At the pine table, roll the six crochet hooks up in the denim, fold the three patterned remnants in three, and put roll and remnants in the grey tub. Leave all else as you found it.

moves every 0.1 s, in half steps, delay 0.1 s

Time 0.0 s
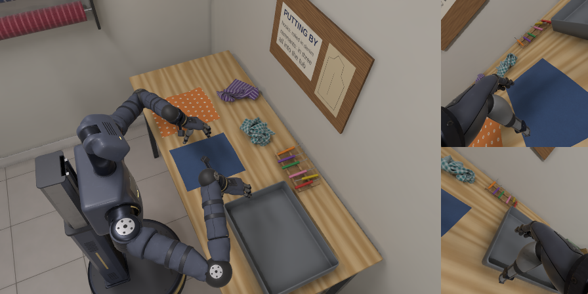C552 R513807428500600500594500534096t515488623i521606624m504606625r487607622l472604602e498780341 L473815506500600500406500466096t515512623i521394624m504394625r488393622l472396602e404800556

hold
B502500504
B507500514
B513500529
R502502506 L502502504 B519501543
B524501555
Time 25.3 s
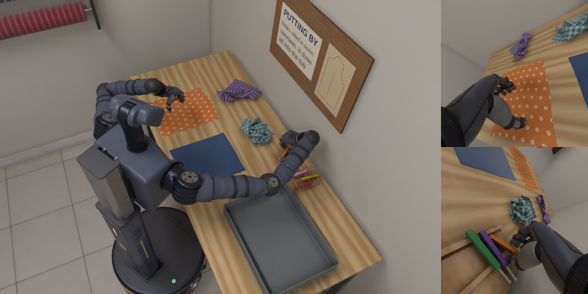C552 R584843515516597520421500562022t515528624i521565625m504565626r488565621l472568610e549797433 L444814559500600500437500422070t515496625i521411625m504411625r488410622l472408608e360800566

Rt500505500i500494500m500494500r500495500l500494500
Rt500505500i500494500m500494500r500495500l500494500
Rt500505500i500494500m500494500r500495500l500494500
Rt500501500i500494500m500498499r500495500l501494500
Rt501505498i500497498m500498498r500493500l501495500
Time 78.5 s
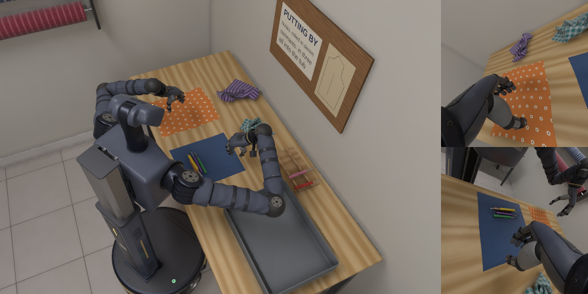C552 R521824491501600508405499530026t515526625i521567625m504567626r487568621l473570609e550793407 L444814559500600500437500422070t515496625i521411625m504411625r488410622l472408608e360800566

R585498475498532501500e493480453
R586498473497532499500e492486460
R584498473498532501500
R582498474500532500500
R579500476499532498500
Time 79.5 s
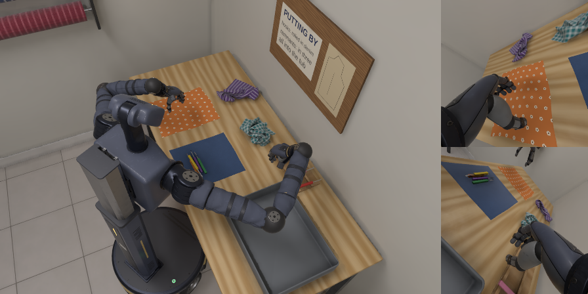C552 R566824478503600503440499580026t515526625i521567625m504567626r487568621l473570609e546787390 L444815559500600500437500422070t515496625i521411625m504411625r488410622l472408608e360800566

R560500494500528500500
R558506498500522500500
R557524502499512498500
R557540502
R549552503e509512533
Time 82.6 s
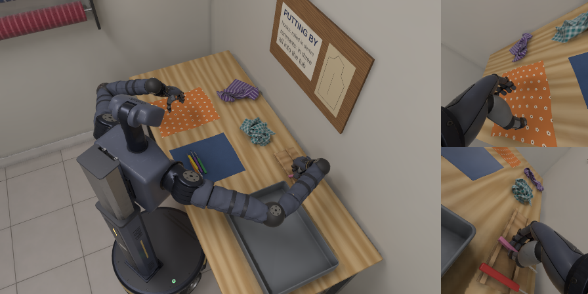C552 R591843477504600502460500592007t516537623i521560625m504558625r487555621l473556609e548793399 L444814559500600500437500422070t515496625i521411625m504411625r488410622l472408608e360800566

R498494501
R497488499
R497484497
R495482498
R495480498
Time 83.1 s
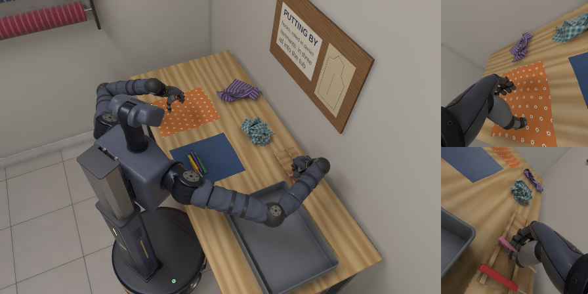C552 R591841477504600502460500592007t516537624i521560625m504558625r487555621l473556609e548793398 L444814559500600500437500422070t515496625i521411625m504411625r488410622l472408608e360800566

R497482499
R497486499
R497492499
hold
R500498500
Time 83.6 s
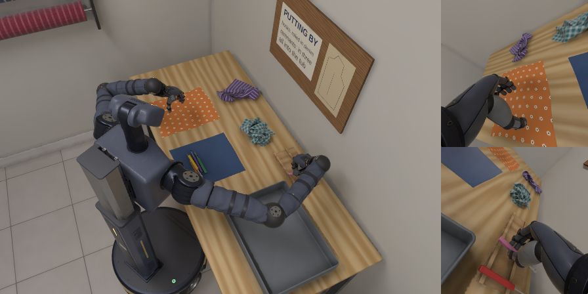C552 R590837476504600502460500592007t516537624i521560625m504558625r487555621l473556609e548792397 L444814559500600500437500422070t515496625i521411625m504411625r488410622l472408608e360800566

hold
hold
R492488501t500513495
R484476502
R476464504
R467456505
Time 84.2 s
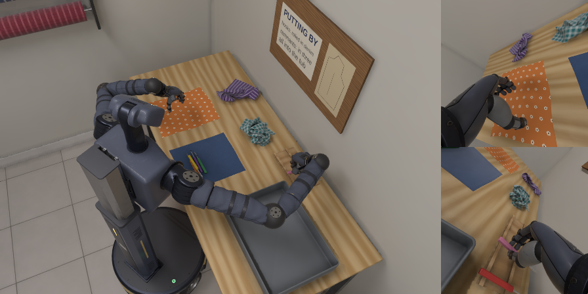C552 R588834477504600502460500592007t516537624i521560625m504558625r487555621l473556609e548791396 L444814559500600500437500422070t515496625i521411625m504411625r488410622l472408608e360800566

R462460507
R459470506500496500500
R457478507500482500500
R454484509500472500500
R449488513501468502500e505492511
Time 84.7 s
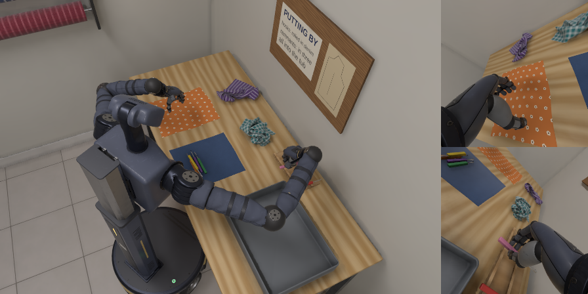C552 R577825478504600502452500588007t516537623i521560625m504558625r487555621l473556609e547788393 L444814559500600500437500422070t515496625i521411625m504411625r488410622l472408608e360800566

R447488513501466502500e504498514
R444488512500466500500e504502516
R443492513500466500500
R441492514500466500500
R439494515500466500500
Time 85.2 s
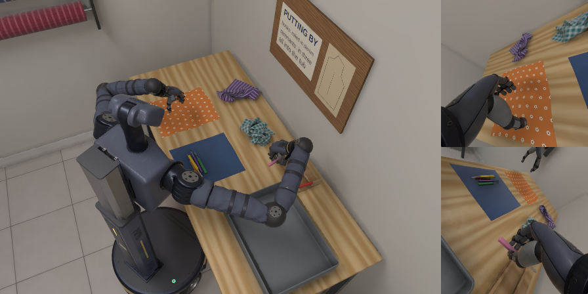C552 R562822482503600504427500568007t516537623i521560625m504558625r487555621l473556609e548788396 L444815559500600500437500422070t515496625i521411625m504411625r488410622l472408608e360800566

R436496514500466500500
R436496514500466500500
R437496511500466500500
R436498512501468502500
R429502512499468503500
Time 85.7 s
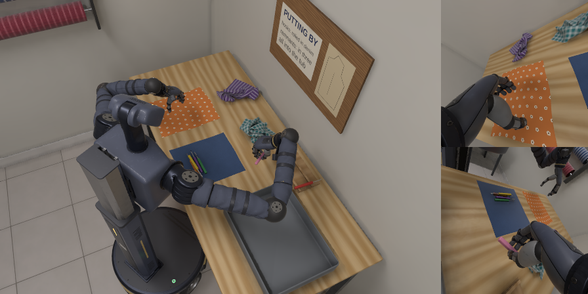C552 R545821486503600505409500542007t516537623i521560625m504558625r487555621l473556609e550790402 L444814559500600500437500422070t515496625i521411625m504411625r488410622l472408608e360800566

R424504510498466501500t499513496m501494497e504506531
R418506511500466500500e504504531
R412506513500466500500e503510533
R410510512500468500500e501514545
R407512511501468502500e500518546
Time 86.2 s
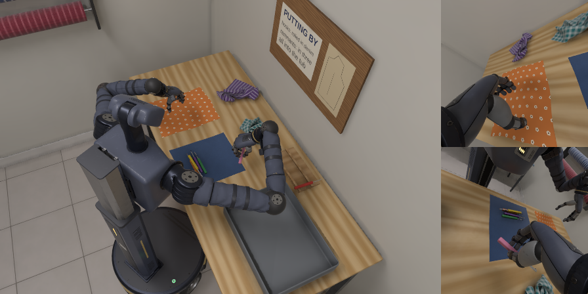C552 R522823489501600505401501511007t515536624i521559625m504558625r487555621l473556609e551792411 L444814559500600500437500422070t515496625i521411625m504411625r488410622l472408608e360800566

R407514511501466502500e498516553
R407514511500466500500
R411516509500466500500
R416518507501466502500
R426520505501468502500
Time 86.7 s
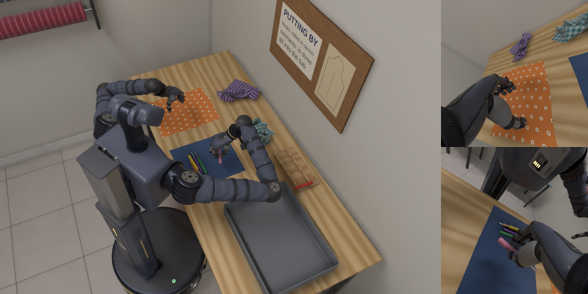C552 R498827492499600505402500479007t515536624i521559625m504558625r487555621l473556609e550797426 L444814559500600500437500422070t515496625i521411625m504411625r488410622l472408608e360800566

R434520504500468500500
R444520502500466500500
R454520500500468500500
R466524497501476502500t501514495i499492497
R478526494501486502500
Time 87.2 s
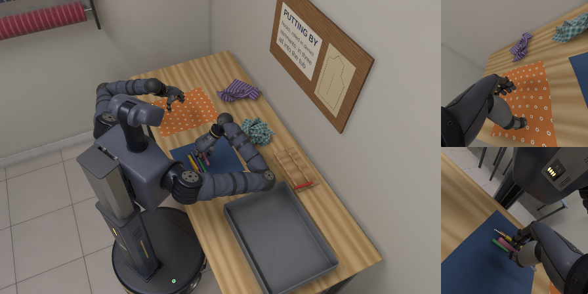C552 R482833492498600505413501451007t515536624i521559625m504558625r487555621l473556609e545802442 L444815559500600500437500422070t515496625i521411625m504411625r488410622l472408608e360800566

R484530494500494500500
R487530495
R492526497e498508496
R497520499e500502496
R500512500
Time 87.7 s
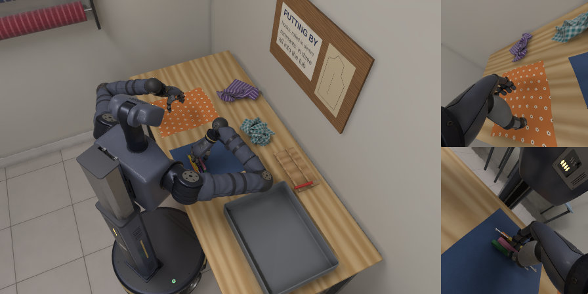C552 R478841491498600505415500447007t515536624i520559625m504558625r487555621l473556609e543806443 L444814559500600500437500422070t515496625i521411625m504411625r488410622l472408608e360800566

hold
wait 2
R500502500
R500504500
R500504500
R500504500
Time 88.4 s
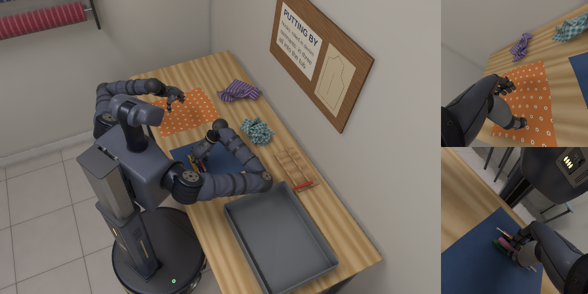C552 R478842491497600505415500447007t515536624i520559625m504558625r487555621l473556609e543807443 L444815559500600500437500422070t515496625i521411625m504411625r488410622l472408608e360800566

R500506500
hold
R502502499
hold
R500500500
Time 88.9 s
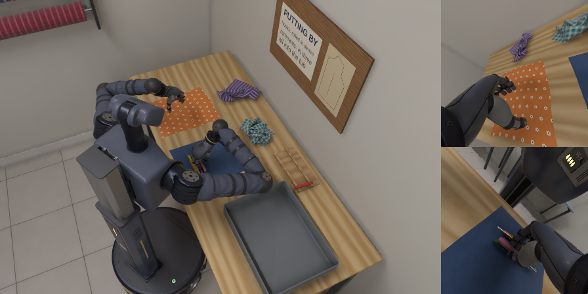C552 R479843491497600505415500447007t515536624i520559625m504558625r487555621l473556609e543807442 L444814559500600500437500422070t515496625i521411625m504411625r488410622l472408608e360800566

hold
Rt500511497i500494498m500496498
Rt500504499i500498499m500499499
Rt500499500i500501500m500501500r500501500l500501500
Rt500498500i500502500m500502500r500503500l500503500
Rt500497500i500503500m500503500r500504500l500504500
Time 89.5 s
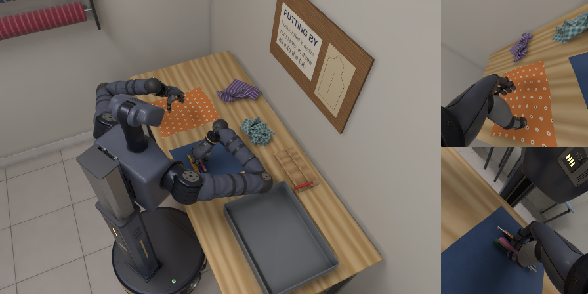C552 R479843491497600505415500447011t515534624i521561625m504559625r487556621l473558609e543807442 L444814559500600500437500422070t515496625i521411625m504411625r488410622l472408608e360800566

Ri500503500m500503500
Rt500498500i500501500r500505500l500504500
Rt500498500m500502500r500505500l500506500
hold
hold
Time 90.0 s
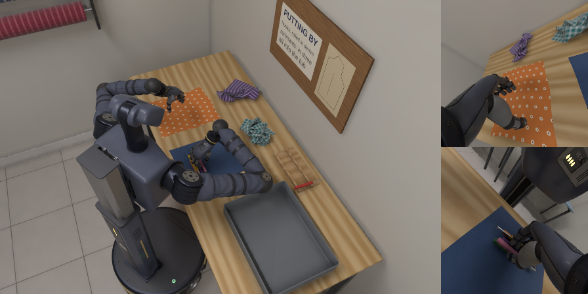C552 R479843491497600505415500447016t515531624i521563625m504563625r487563621l473564609e543807442 L444814559500600500437500422070t515496625i521411625m504411625r488410622l472408608e360800566

Rt500499500
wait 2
R500494500
R500484500
R500474500
R503468501500502500500t500496500i500505500m500504500r500504500l500504500
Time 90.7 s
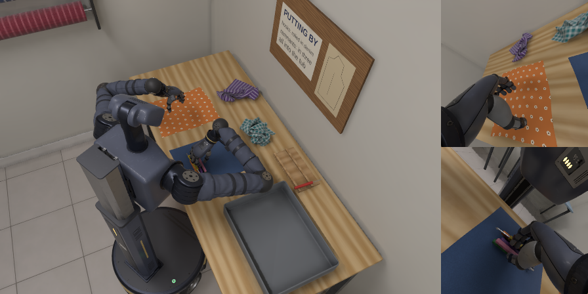C552 R479841491497600505415500447018t515530624i521563625m504563625r487564621l472566609e543806443 L444814559500600500437500422070t515496625i521411625m504411625r488410622l472408608e360800566

R512464502500512500500
R522464502503522501500
R540462503503528503500
R561460505503532503500
R572464507503534501500
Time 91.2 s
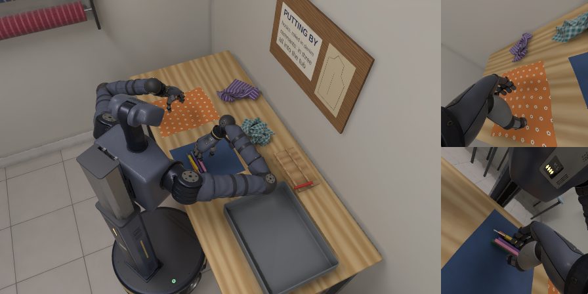C552 R485831492497600507407500463026t515527624i521568625m504567625r487568621l472570609e546802438 L444814559500600500437500422070t515496625i521411625m504411625r488410622l472408608e360800566

R574472506504534500500
R570482501503534501500
R568492496501534502500
R568496491500534500500
R570496486498534501500e504480438
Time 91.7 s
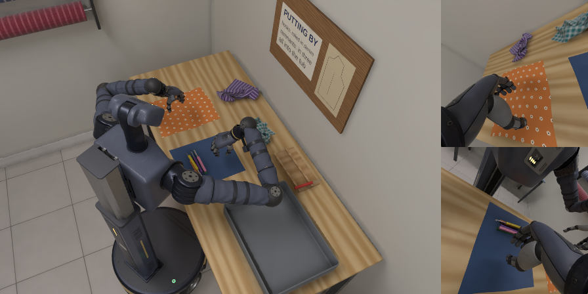C552 R505825492499600510400499494026t515527624i521568625m504567625r487568621l472570609e550797422 L444814559500600500437500422070t515496625i521411625m504411625r488410622l472408608e360800566

R572498481498534501500
R574498475498534501500
R576496470497534499500
R577498466497534499500
R578498463500532500500
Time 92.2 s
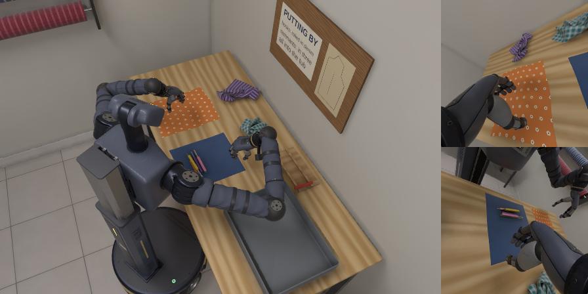C552 R527824485501600508405499530026t515527624i521568625m504567625r487568621l472570609e549792401 L444814559500600500437500422070t515496625i521411625m504411625r488410622l472408608e360800566

R580498462500532500500
R581498462498534501500
R579498460498534501500
R579498460497534499500
R579498460497534499500
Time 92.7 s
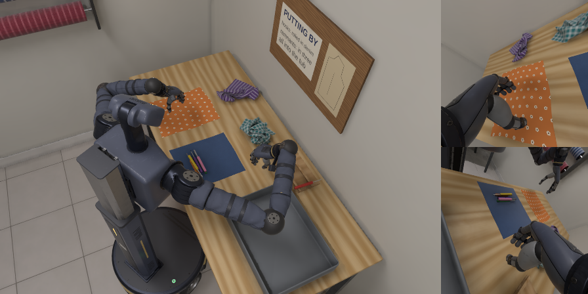C552 R549824474503600506419499558026t515527624i521568625m504567625r487568621l472570609e545787387 L444814559500600500437500422070t515496625i521411625m504411625r488410622l472408608e360800566

R578498463498534501500
R576500464498534501500
R573500467497534499500
R571498473499534498500
R568498476500532500500
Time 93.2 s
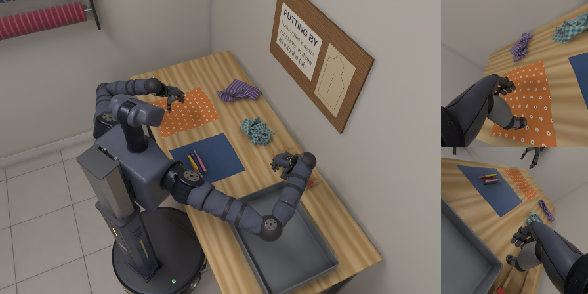C552 R568824465503600504439499579026t515527624i521568625m504567625r487568621l472570609e543785381 L444814559500600500437500422070t515496625i521411625m504411625r488410622l472408608e360800566

R564500482498532501500
R560500488498532501500
R558504493497528499500
R558518498499516498500e511504521
R559536501
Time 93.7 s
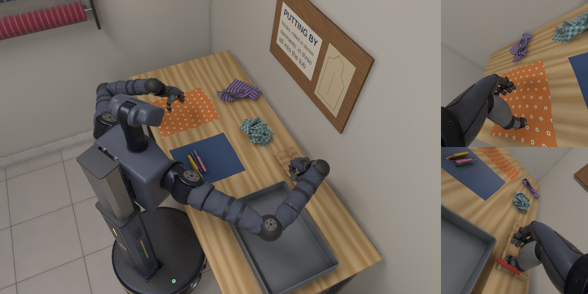C552 R585824461503600501463500593026t515527624i521568625m504567625r487568621l472570609e543785381 L444814559500600500437500422070t515496625i521411625m504411625r488410622l472408608e360800566

R555550503
R545560503
R527552502
R512542502
R503532501
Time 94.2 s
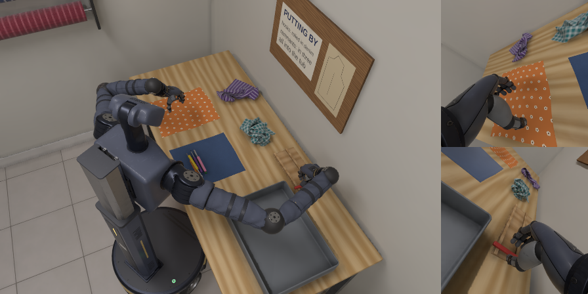C552 R596838462503600502464500593026t515527624i521568625m504567625r487568621l472570609e546789390 L445815559500600500437500422070t515496625i521411625m504411625r488410622l472408608e360800566

R500526500
R500520500
R500512500
R498504501
hold
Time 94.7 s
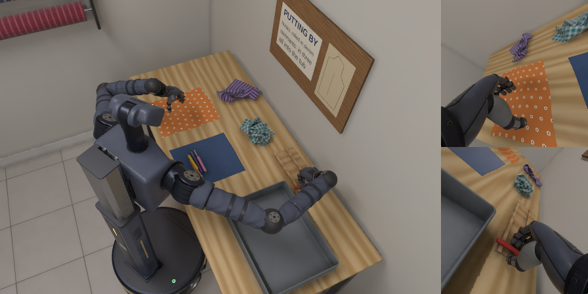C552 R597843462504600502464500593026t515527624i521568625m504567625r487568621l472570609e546791391 L444814559500600500437500422070t515496625i521411625m504411625r488410622l472408608e360800566

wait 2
Rt500505500i500496500m500496500r500496500l500495500
hold
R500500500t500505500i500496500m500496500r500496500l500495500
Rt500504500i500496500m500496500r500496500l500495500
Rt500504500i500496500m500496500r500496500l500495500
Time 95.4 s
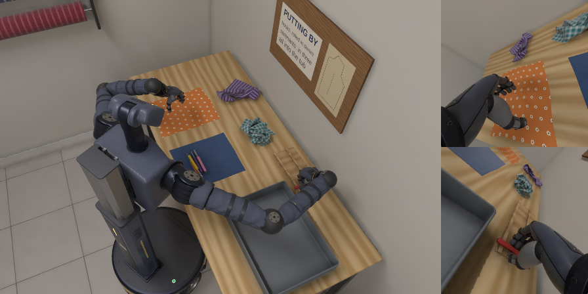C552 R597843462504600502464500593017t515531624i521564625m504563625r487564621l472565609e546791391 L444814559500600500437500422070t515496625i521411625m504411625r488410622l472408608e360800566

Rt500504500i500496500m500495500r500496500l500495500
Rt500504500i500496500m500495500r500496500l500495500
Rt500499500i500495500m499500500r500496500l500495500
Rt500504498i500499499m500500499r500495500l500498500
Rt501511496i500497498m500498498
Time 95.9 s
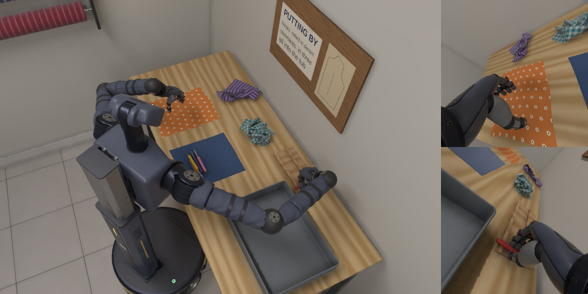C552 R597843462504600502464500593010t515534625i521559626m504558626r487557621l472557609e546791391 L444814559500600500437500422070t515496625i521411625m504411625r488410622l472408608e360800566

Rt502518494i500494497m501496498r500498500
Ri500492497r500498499
Rt501515495i500491497m500496499
hold
hold
R499496498
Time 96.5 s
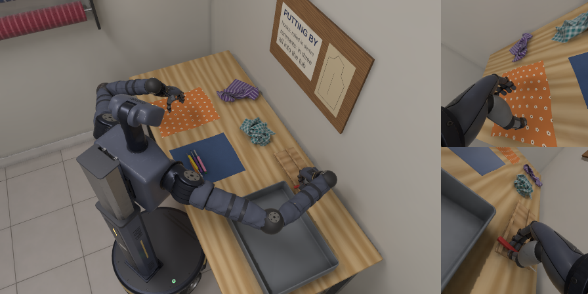C552 R597843462504600502464500593007t516537624i521560625m504558625r487555621l472556609e546791391 L444814559500600500437500422070t515496625i521411625m504411625r488410622l472408608e360800566

R497492499
R497486499
R495482498
R495480498
R497480499
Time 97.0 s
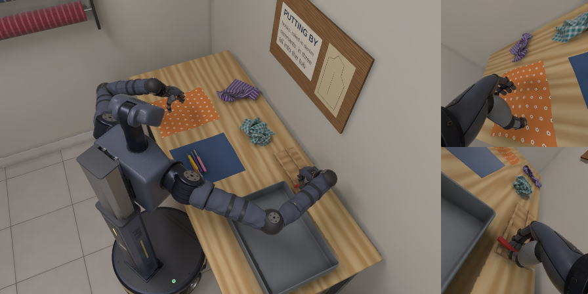C552 R596841462504600501464500593007t516537624i521560625m504558625r487554621l472556609e546791390 L444814559500600500437500422070t515496625i521411625m504411625r488410622l472408608e360800566

R497484499t500514495m501495498r501499500
R497488499
hold
hold
hold
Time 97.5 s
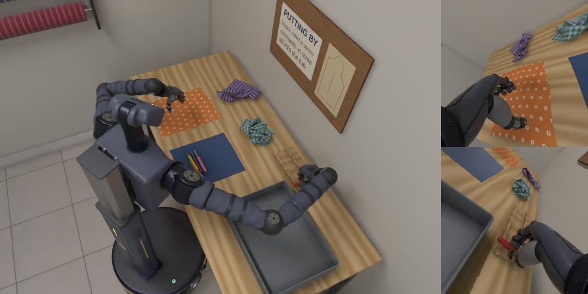C552 R595837462504600502464500593007t516537624i521560625m505558625r488554621l472556609e546789389 L444814559500600500437500422070t515496625i521411625m504411625r488410622l472408608e360800566

R494488502
R491474504
R483458507
R478448509
R473452509
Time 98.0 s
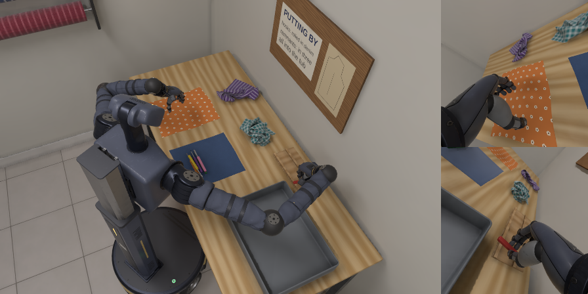C552 R593832463504600502464500593007t516537624i521560625m505558625r488554621l472556609e546788388 L444814559500600500437500422070t515496625i521411625m504411625r488410622l472408608e360800566

R470462511m500494497
R465472515501488502500
R461480516501476502500
R455484517500470500500e507494512
R451486518500468500500
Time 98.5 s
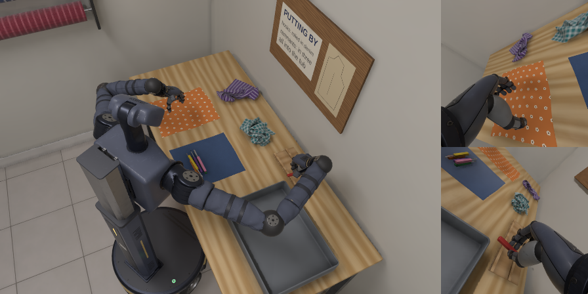C552 R584823466504600502456500590007t516537624i521560625m505558625r488553621l472556609e545786387 L444814559500600500437500422070t515496625i521411625m504411625r488410622l472408608e360800566

R445486519500468500500
R441488520500466500500
R439490521500466500500
R436492523500468500500
R434492523501468502500
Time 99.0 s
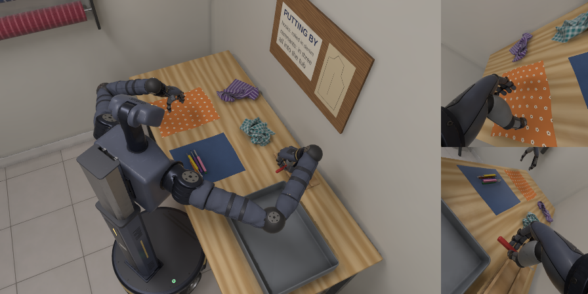C552 R569819471504600503430500572007t516537624i521560625m505558625r488553621l472556609e547786390 L444814559500600500437500422070t515496625i521411625m504411625r488410622l472408608e360800566

R431492522501466502500
R431494522500466500500
R429496523500468500500
R429498521500468500500
R426500520501468502500e506502526
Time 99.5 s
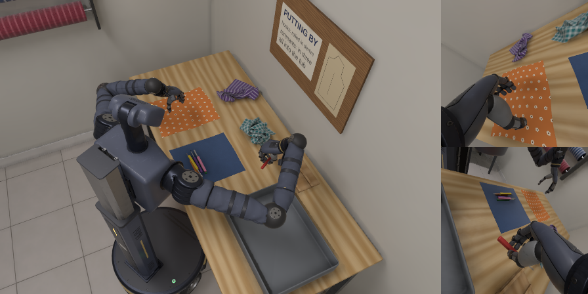C552 R551817478503600504412500547007t516537624i521560625m505558625r488553621l472556609e548788396 L444814559500600500437500422070t515496625i521411625m504411625r488410622l472408608e360800566

R420502521503468501500
R413504521503468501500
R405508522503466501500
R399510523503468501500
R396512522503468501500
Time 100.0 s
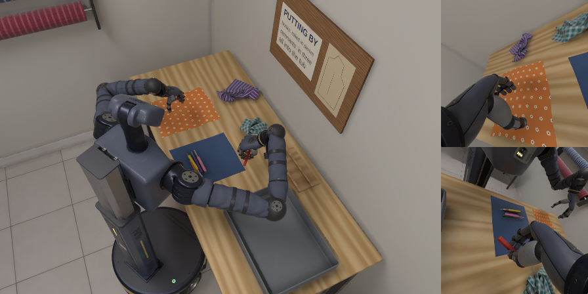C552 R528818483501600507402500517007t516537624i521560625m505558625r488553621l472556609e550791405 L444814559500600500437500422070t515496625i521411625m504411625r488410622l472408608e360800566

R396514522503468501500
R396514522503468501500t499513495m500493496e501516565
R398516521504468500500
R404518519504466500500
R411518516503466501500
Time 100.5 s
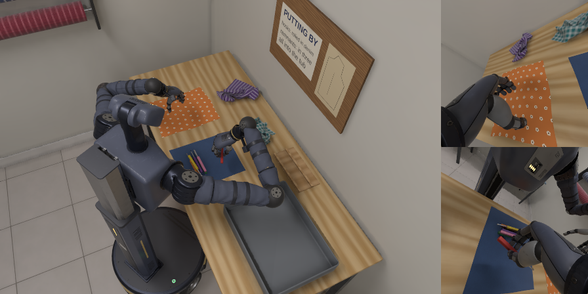C552 R500822489499600509401500487007t515536624i521559625m504558625r488553621l472556609e550796422 L444814559500600500437500422070t515496625i521411625m504411625r488410622l472408608e360800566

R422518511503468501500
R434520508503468501500
R449522502503468501500
R463522500503470501500
R475524497503482501500
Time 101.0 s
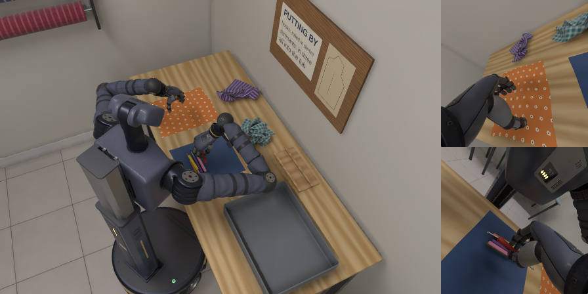C552 R480828492496599511410501457007t515536624i521559625m504558625r488553621l472556609e546802440 L444814559500600500437500422070t515496625i521411625m504411625r488410622l472408608e360800566

R482526494
R489530494
R490534496e498510494
R495528498
R497520499
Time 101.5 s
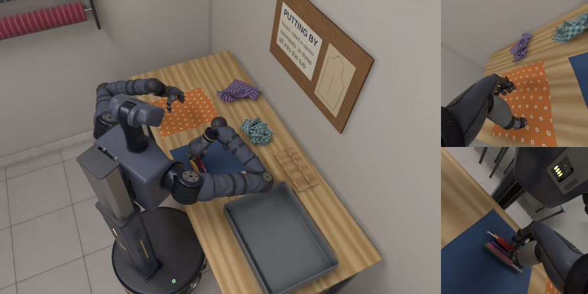C552 R475836491494599511413501450007t515536624i521559625m504558624r488553621l472556609e544806442 L444814559500600500437500422070t515496625i521411625m504411625r488410622l472408608e360800566

R500512500
hold
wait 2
R500500500t501514495
R500502500
R500504500
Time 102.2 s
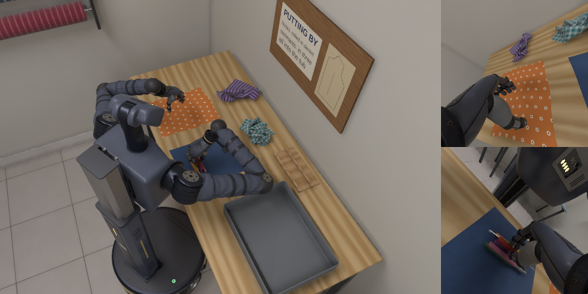C552 R474839491494599511413501450007t515536624i521559625m504558624r488553621l472556609e543807442 L444815559500600500437500422070t515496625i521411625m504411625r488410622l472408608e360800566

R500504500
hold
R499502498
hold
R500500500
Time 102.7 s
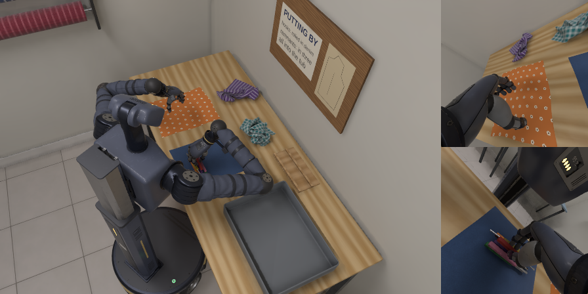C552 R474840491494599511413501450007t515536624i521559625m504558624r488553621l472556609e543807441 L444814559500600500437500422070t515496625i521411625m504411625r488410622l472408608e360800566

Rt500510497i499493498m500495498
Rt500504499i500498499m500498499
Rt500499500i500501500m500501500r500501500l500501500
Rt500498500i500502500m500502500r500503500l500503500
Rt500497500i500503500m500503500r500504500l500504500
Rt500497500i500503500m500503500r500504500l500504500
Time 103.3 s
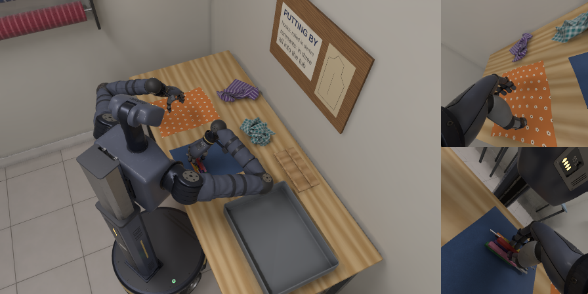C552 R474840491494599511413501450011t515534624i521561625m504560625r488555621l472558609e543807441 L444814559500600500437500422070t515496625i521411625m504411625r488410622l472408608e360800566

Rt500497500m500503500r500506500l500506500
Rm500503500r500507501l500507500
Rt500498500i500501500r500506501
hold
hold
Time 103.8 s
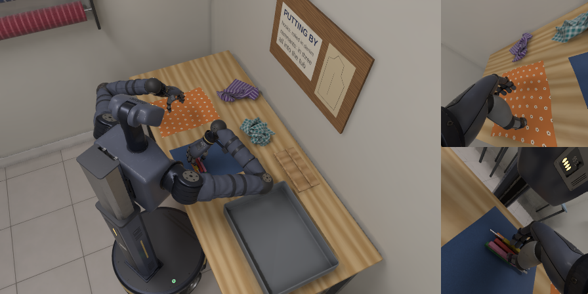C552 R474840491494599511413501450019t515530624i521564625m504564625r488564622l472567609e543807441 L444814559500600500437500422070t515496625i521411625m504411625r488410622l472408608e360800566

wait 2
R500492500e500492500 L500492500e500492500
R500480500e500480500 L500480500e500480500
R500466500e500466500 L500466500e500466500
R499454498e501458502 L499454498e503458501
R499448498e502454504 L499446498e505456502
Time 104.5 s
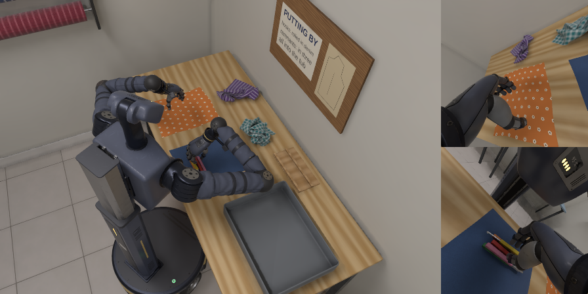C552 R474834491494599511413501450019t515530624i521564625m504564625r488564622l472567609e543803441 L444809559500600500437500422070t515496625i521411625m504411625r488410622l472408608e360796566

R500454500e501458502 L500452500e503458501
R500458500e500460500 L500460500e500460500
R500460500e500462500 L500462500e500460500
R500464500e500462500 L500464500e500462500
R500464500e500462500 L500464500e500462500
